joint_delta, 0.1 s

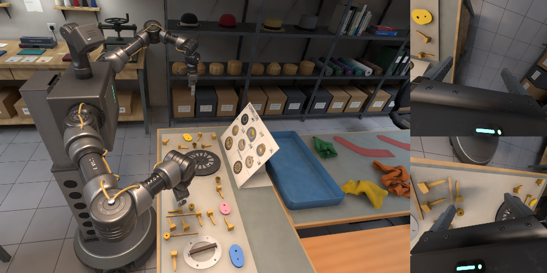R joints 85 73 -88 122 -72 18 125, 382 -348 133, -8 44 -90, -26 86 44, 110. L joints 122 39 -129 88 -73 25 134, 564 386 233, 0 0 -100, 0 100 0, 110. Torso joints 745. Base. Camera 328 -964 904, 20 77 -61, 98 -20 7

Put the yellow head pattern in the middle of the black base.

R586457412494496494500500 L500500500501500500500500 B500500500
